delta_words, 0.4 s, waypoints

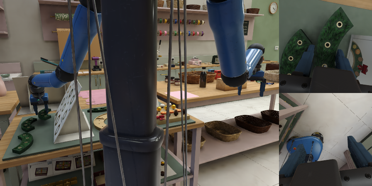R 590 255 1003, 0 100 0, 94 0 -33, 94. L -619 394 1150, -13 94 32, 93 1 37, 48. Base. Camera 466, 0 24 97, 100 1 0

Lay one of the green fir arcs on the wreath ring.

R right 0 L right 47 up 139 near 36 tipaway 16 cw 14 tipright 14 close 10 B500500500
